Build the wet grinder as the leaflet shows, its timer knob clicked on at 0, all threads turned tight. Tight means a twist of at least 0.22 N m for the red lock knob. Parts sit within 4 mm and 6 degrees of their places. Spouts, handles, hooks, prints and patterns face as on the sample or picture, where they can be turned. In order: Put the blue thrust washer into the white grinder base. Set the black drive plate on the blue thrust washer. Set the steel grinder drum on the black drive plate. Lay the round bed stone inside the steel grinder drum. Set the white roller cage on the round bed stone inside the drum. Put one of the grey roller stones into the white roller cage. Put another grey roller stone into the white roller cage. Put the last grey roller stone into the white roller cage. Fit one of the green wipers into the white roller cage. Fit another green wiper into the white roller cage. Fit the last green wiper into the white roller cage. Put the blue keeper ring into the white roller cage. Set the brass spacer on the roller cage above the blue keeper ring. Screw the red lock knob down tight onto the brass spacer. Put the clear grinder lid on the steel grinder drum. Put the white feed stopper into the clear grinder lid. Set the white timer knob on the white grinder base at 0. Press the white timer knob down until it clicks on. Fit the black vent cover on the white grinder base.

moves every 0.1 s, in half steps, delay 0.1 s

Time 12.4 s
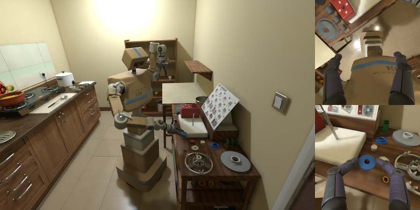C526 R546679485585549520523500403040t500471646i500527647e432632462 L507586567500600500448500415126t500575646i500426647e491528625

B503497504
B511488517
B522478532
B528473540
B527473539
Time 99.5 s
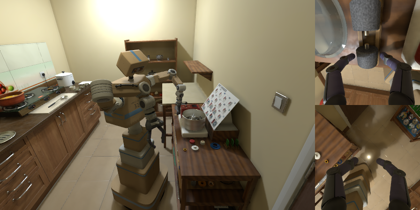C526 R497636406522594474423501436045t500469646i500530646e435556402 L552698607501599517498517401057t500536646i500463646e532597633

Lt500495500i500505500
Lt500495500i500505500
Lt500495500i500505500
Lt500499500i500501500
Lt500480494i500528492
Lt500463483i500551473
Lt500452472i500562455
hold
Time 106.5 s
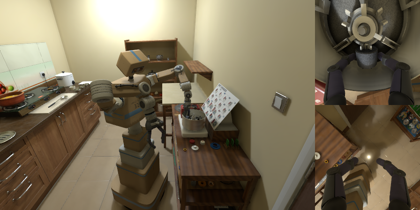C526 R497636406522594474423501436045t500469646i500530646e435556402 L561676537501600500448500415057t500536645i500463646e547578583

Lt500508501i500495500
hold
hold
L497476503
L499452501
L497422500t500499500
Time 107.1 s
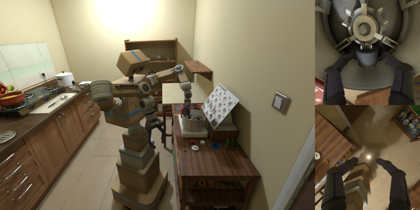C526 R497636406522594474423501436045t500469646i500530646e435556402 L561673538501600499448500415070t500544646i500458646e546575584

L501400507500496500500e477442513
L511404539499482501500e476446539
L526422575499464501500
L536444600499444501500
L543458611497432503500
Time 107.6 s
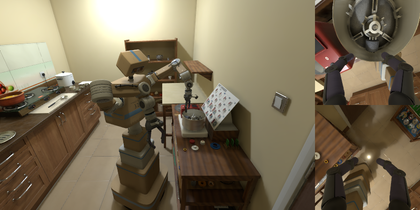C526 R497636406522594474423501436045t500469646i500530646e435556402 L564651547501600498464499407069t500543646i500458646e540564598

L539474603497424503500
L535482593499420501500
L530490579499420499500
L526496572499420499500
L522504567499422499500
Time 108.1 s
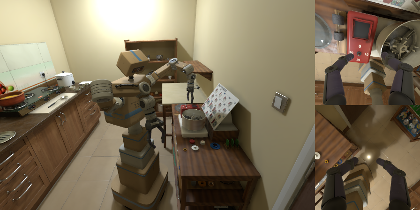C526 R497636406522594474423501436045t500469646i500530646e435556402 L574646572502600495534495406069t500543646i500458646e536568615

L519508562499422499500e492514529
L515512554500422497500
L514514550499420496500
L510520548499420496500
L507524546500420497500
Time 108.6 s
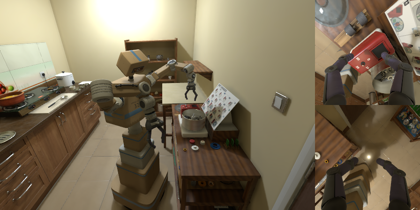C526 R497636406522594474423501436045t500469646i500530646e435556402 L579650587507600496587492452069t500543646i500458646e534574625

L504526540502420496500
L501530537502420496500
L497532535500420494500
L493534534502420496500e500516508
L492536529502422496500e503510500
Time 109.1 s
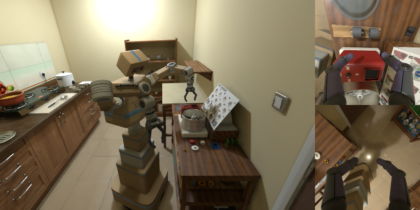C526 R497636406522594474423501436045t500469646i500530646e435556402 L580658598511599503597489522069t500543646i500458646e533580629

L490538528502420496500
L488540525502420496500
L485542522503418497500
L481546518503420497500
L478548515503420497500
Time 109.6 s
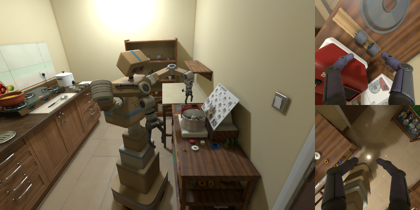C526 R497636406522594474423501436045t500469646i500530646e435556402 L578670605508599512558486580069t500543646i500458646e534585629

L477548510503426497500
L476544506504434499500
L479534501503450500500
L483522497500466500500
L489510497500484500500
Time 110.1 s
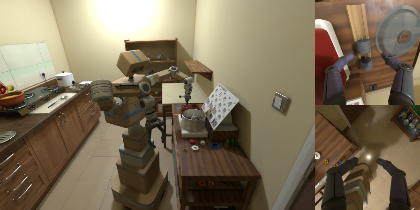C526 R497636406522594474423501436045t500469646i500530646e435556402 L572682607500598517505483598069t500543646i500458646e537590627

hold
hold
hold
hold
hold
L499496499
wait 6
L499518499500502497500t500496500i500506500
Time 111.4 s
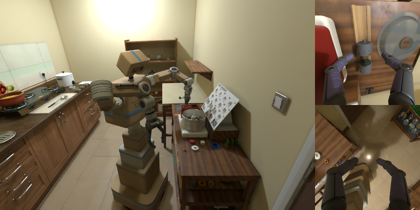C526 R497636406522594474423501436045t500469646i500530646e435556402 L572683606499598517501483598069t500543646i500458646e537590626

L501540499t500485498i500522497e509512489
L501554499t500492499i500511499e513518482
L499554499t500503500i500495500e512528486
L497544500499502499500t500508501i500488502e506530492
L497526500i500491501e502520496
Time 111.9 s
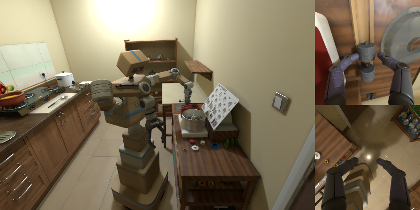C526 R497636406522594474423501436045t500469646i500530646e435556402 L572695606500598518502482598054t500537646i500466646e539596624

L497510500e504508496
Le504504496
hold
hold
Lt500495500i500505500
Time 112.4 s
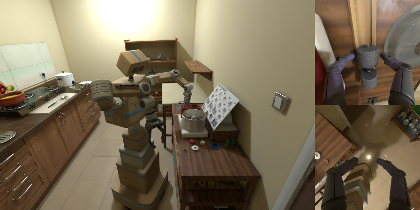C526 R497636406522594474423501436045t500469646i500530646e435556402 L572697606501599517502483598064t500540646i500460647e539597624

hold
Lt500495500i500505500
Lt500495500i500505500
Lt500495500i500505500
Lt500495500i500505500
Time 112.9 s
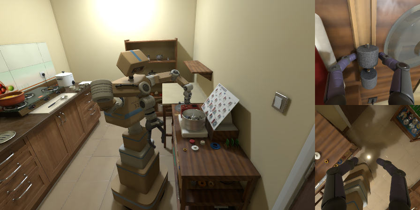C526 R497636406522594474423501436045t500469646i500530646e435556402 L572697606501599517502483598049t500533646i500467647e539597624

Lt500499500i500501500
Lt500481494i500528491
Lt500463484i500551473
Lt500453473i500562455
hold
Lt500454473i500562454
Lt500455474i500563454
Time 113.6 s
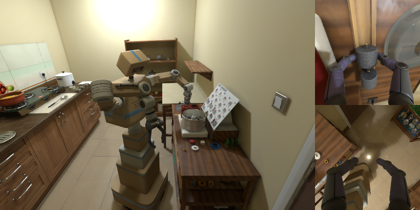C526 R497636406522594474423500436045t500469646i500530646e435556402 L572698606501599517502483599043t500528644i500469646e539597624

hold
hold
hold
L497494500
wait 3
L499480499
L499464499500498500500
L500448500497496500500
L506432503496492498500
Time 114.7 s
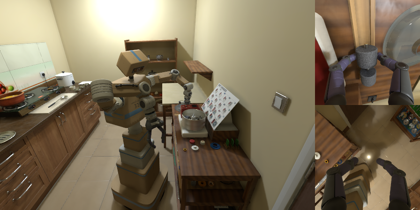C526 R497636406522594474423500436045t500469646i500530646e435556402 L572693606501599517501483599043t500528644i500469646e538595625

L515414505489486497500
L524402505483480494500
L530396502480478494500e481464518
L534396496478478494500e486458508
L535400481476478492500e492458500
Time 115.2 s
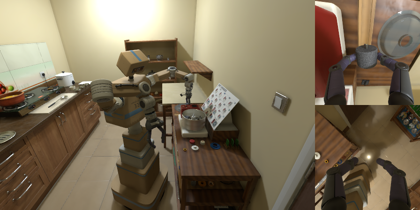C526 R497636406522594474423500436045t500469646i500530646e435556402 L578670607504600503486497599043t500528644i500469646e532586632

L534402469476478492500e496462493
L527412450480478494500e504460480
L519420433483478497500e508454468
L512434416487480498500e514452457
L505452405493484501500e520458446
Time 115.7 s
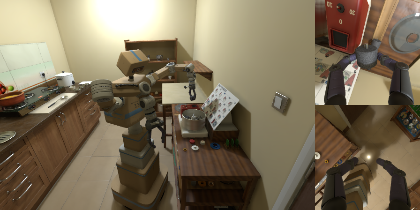C526 R497636406522594474423500436045t500469646i500530646e435556402 L587648594510599486467516593043t500528644i500469646e532575627

L501470398500486503500e528466430
L495484395504488504500e534474416
L494496391507490507500e533476401
L494506391510492507500e531478384
L495514395512494508500e527490374
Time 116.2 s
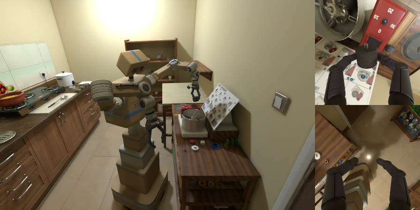C526 R497636406522594474423500436045t500469646i500530646e435556402 L587644567507599490455512589043t500528644i500469646e540568604

L497520397512496508500e523506364
L499522400510496507500e512518366
L499520411507498504500
L498514431504500502500
L496506455
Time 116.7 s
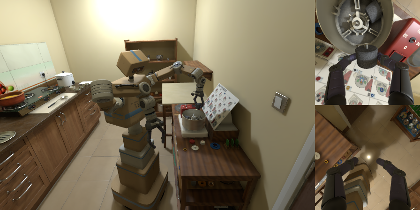C526 R497636406522594474423501436045t500469646i500530646e435556402 L588650541501600500452500588043t500528644i500469646e543571573

L497500479
hold
hold
hold
hold
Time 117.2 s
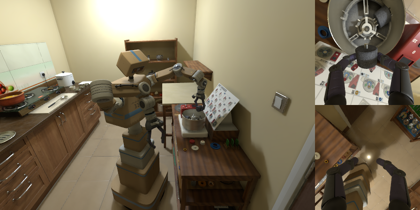C526 R497636406522594474423501436045t500469646i500530646e435556402 L588650537501600500452500588043t500528644i500469646e543572570

hold
L497498506
L496500507
hold
hold
hold
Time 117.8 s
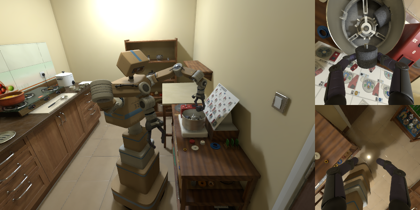C526 R497636406522594474423501436045t500469646i500530646e435556402 L588651537501600500452500588043t500528644i500469646e543572571

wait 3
L498516504
L498538504
L498556504t500455475i500563453
L497562503
L497564503
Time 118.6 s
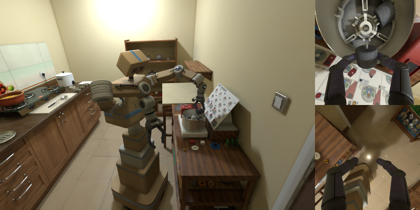C526 R497636406522594474423501436045t500469646i500530646e435556402 L588662538501600500452500588043t500528644i500469646e546578572

L497556503
L497540503
L496524501
L496516501
L496516501
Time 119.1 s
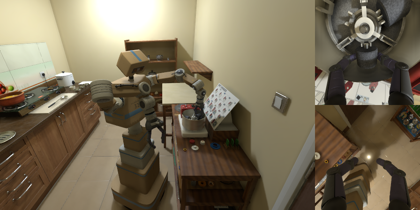C526 R497636406522594474423501436045t500469646i500530646e435556402 L588673538501600500452500588043t500528644i500469646e547585572

L497516503
L497512503
L497506503
hold
hold
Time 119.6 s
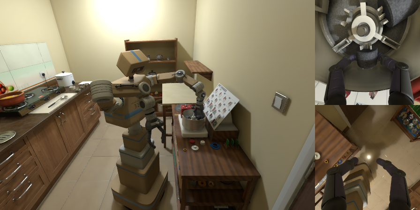C526 R497636406522594474423501436045t500469646i500530646e435556402 L588676538501600500452501588043t500528644i500469646e548587572

Lt500475491i500540484
Lt500501500i500501500
Lt500502500i500498500
Lt500503500i500496500
Lt500510500i500491500
Lt500513501i500490500
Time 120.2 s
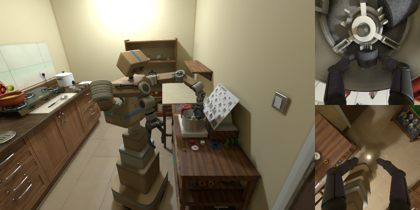C526 R497636406522594474423501436045t500469646i500530646e435556402 L588676538501600500452500588051t500533645i500465646e548587572

Lt500509501i500493500
Lt500503501i500497500
hold
hold
L497496503
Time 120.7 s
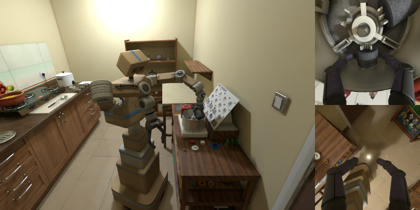C526 R497636406522594474423501436045t500469646i500530646e435556402 L588676538501600500452500588069t500543646i500457646e548587572

L497494503
hold
L497496503
hold
hold
L497476503
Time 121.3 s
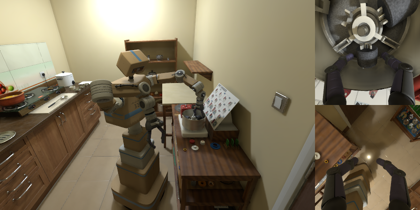C526 R497636406522594474423501436045t500469646i500530646e435556402 L588676538501600500452500588069t500543646i500457646e548587572

L497450503
L497418503
L497396508499502501500e483442488
L507400543500510500500e484438518
L517424586500518497500e490448551
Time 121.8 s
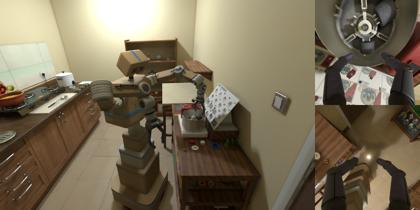C526 R497636406522594474423501436045t500469646i500530646e435556402 L589656541501600500455501589069t500543646i500457646e545574575

L526446616499524496500
L531462627497526494500
L534478627499526493500
L534490627502526493500
L532504629503526494500
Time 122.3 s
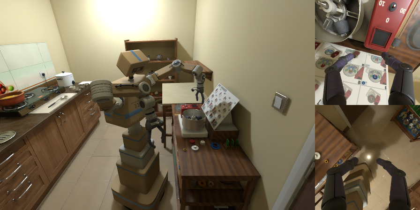C526 R497636406522594474423501436045t500469646i500530646e435556402 L597647573506600497476504597069t500543646i500457646e542568597

L531516630502526496500e505528544
L523538621503522500500e513548532
L509558612504520504500e516558520
L487580592505516506500e512564530
L469596567505512506500
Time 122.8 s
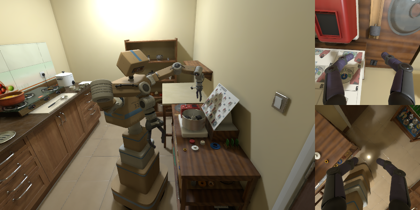C526 R497636406522594474423501436045t500469646i500530646e435556402 L601660603504600498496502600069t500543646i500457646e544580608

L458600534504508504500
L453594511503506506500
L463568496
L475546493e499534517
L486520494
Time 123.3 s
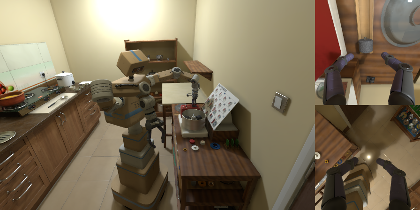C526 R497636406522594474423501436045t500469646i500530646e435556402 L592681607500600500500500600069t500543646i500457646e542591617

hold
hold
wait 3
L499496496500502500500
hold
hold
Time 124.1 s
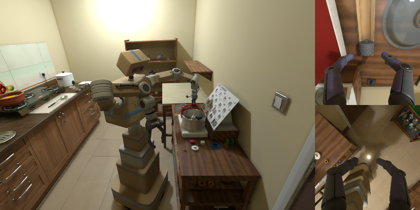C526 R497636406522594474423500436045t500469646i500530646e435556402 L592682606500600500501500600069t500543646i500457646e542592618

hold
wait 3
L497518497t500496500i500506500
L497540497501502499500t500485498i500522497
L497554497t500493499i500510499
L499554499t500503500i500495500
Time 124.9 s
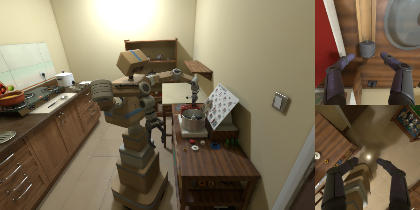C526 R497636406522594474423501436045t500469646i500530646e435556402 L592688606500600500502500600048t500534645i500469645e543596616

L499544499t500508501i500489502
L497528500i500492501
L496512498
hold
hold
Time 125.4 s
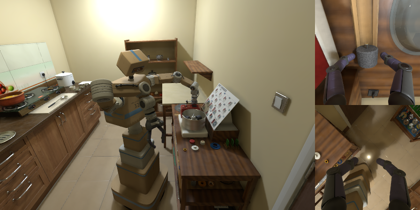C526 R497636406522594474423501436045t500469646i500530646e435556402 L592697606500600500502500600063t500540646i500460647e544600615

hold
Lt500495500i500505500
hold
Lt500495500i500505500
Lt500495500i500505500
Lt500495500i500505500
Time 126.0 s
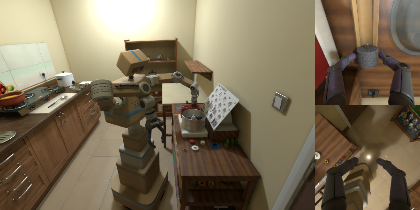C526 R497636406522594474423501436045t500469646i500530646e435556402 L592697606500600500502500600054t500535646i500465647e544600615

Lt500495500i500505500
Lt500499500i500501500
L497496500t500481494i500528491
Lt500463484i500551473
Lt500452473i500562455
hold
